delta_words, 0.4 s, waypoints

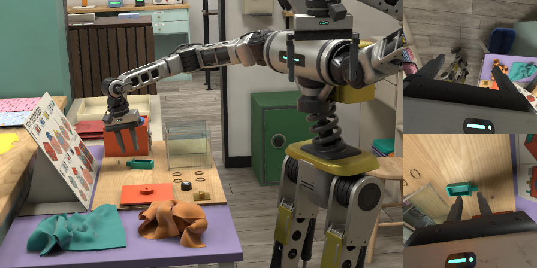R -257 619 2054, 18 98 5, -98 17 12, 34. L 234 253 1307, 0 100 0, -100 0 7, 110. Base. Camera 697, -1 27 96, 100 4 0

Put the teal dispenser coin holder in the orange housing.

R left 6 away 1 tipnear 9 ccw 34 tipright 2 L right 0 B500500500
